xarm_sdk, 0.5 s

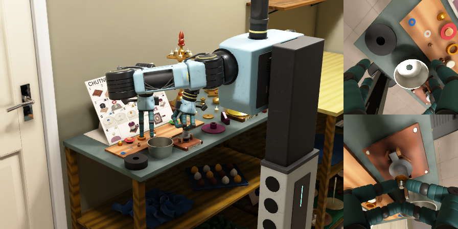R 390 21 64, 9 28 -96, -92 39 3, 9, tips 19 -11 109, 19 14 109, -19 6 107, -19 -5 107. L 402 200 129, 1 0 -100, 74 -68 0, 101, tips 18 59 131, 19 -59 131, -19 -59 131, -19 59 131. Base. Camera -919 1446 887, 64 -67 -36, -73 -69 -1
right.set_servo_cartesian([390.1, 21.3, 63.6, 178.4, 17.1, -113.3])
right.set_gripper_position(69)
right.move_thumb(18.6, -11.5, 108.8)
right.move_index(18.6, 13.8, 109.5)
right.move_middle(-18.6, 5.7, 106.9)
right.move_ring(-18.6, -5.5, 107.1)
left.set_servo_cartesian([402.1, 199.9, 129.1, 179.8, -0.2, 47.5])
left.set_gripper_position(770)
left.move_thumb(18.3, 58.6, 131.1)
left.move_index(18.6, -58.8, 131.2)
left.move_middle(-18.6, -59.1, 130.9)
left.move_ring(-18.6, 59.2, 130.9)
base.move(0.0, 0.0, 0.0)

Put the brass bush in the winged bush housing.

right.set_servo_cartesian([390.2, 21.4, 49.3, 178.3, 17.2, -113.3])
right.set_gripper_position(0)
right.move_thumb(18.6, -4.6, 105.2)
right.move_index(18.6, 1.6, 102.0)
right.move_middle(-18.6, 0.3, 103.0)
right.move_ring(-18.6, 0.3, 103.2)
left.set_servo_cartesian([402.8, 199.9, 128.8, 179.8, -0.2, 47.5])
left.set_gripper_position(774)
left.move_thumb(18.4, 58.8, 131.1)
left.move_index(18.6, -59.2, 131.1)
left.move_middle(-18.6, -58.6, 130.9)
left.move_ring(-18.6, 58.7, 130.8)
